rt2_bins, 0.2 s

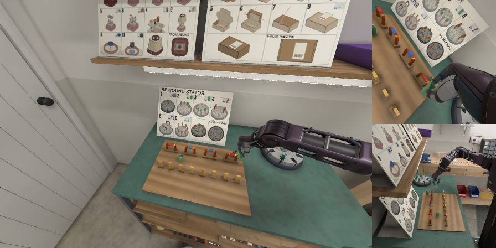R 433 -292 984, -13 1 -99, 99 -2 -13, 5, tips 13 28 105, 13 53 106, 5 37 57, -8 34 50, -18 34 46. Base. Head -7 39. Camera 135 -14 1419, 77 -10 -63, -13 -99 0

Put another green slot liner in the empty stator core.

0 129 89 129 128 133 107 255 128 128 129 128 129 129 128 128 127 128 128 128 128 128 128 128 128 128 128 128
